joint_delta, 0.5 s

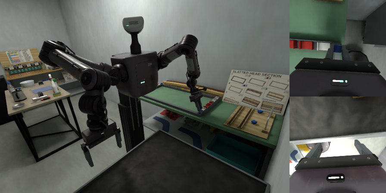R joints -3 123 -7 107 -69 29 111, 387 -477 1041, 0 0 -100, 0 -100 0, 110. L joints 118 -15 141 135 46 -28 -16, 358 327 872, 37 1 -93, -1 -100 -1, 24. Torso joints 734. Base. Camera 809 -625 1441, -69 60 -40, 69 72 -9

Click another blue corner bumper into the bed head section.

L478507510484490485510476 B500500500
